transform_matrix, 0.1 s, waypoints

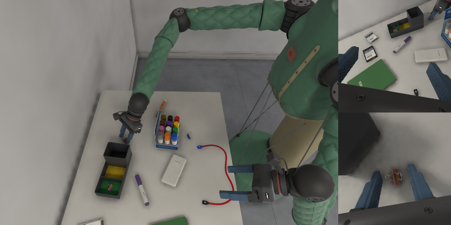R 904 125 24, 41 31 -86, 61 -79 0, 42. L 537 468 297, 85 -25 -46, -46 -77 -44, 110. Base. Camera 727 701 917, -4 -63 -78, -100 6 0
right matrix: 0.677 0.611 0.410 0.904 0.524 -0.792 0.314 0.125 0.516 0.002 -0.857 0.024; gripper: 0.042
left matrix: 0.245 -0.463 0.852 0.537 -0.583 -0.772 -0.252 0.468 0.774 -0.435 -0.459 0.297; gripper: 0.110
base: 0.000 0.000 0.000

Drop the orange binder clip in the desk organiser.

right matrix: 0.677 0.611 0.411 0.905 0.523 -0.792 0.315 0.125 0.518 0.001 -0.856 0.024; gripper: 0.002
left matrix: 0.244 -0.462 0.852 0.537 -0.584 -0.772 -0.252 0.469 0.774 -0.436 -0.459 0.296
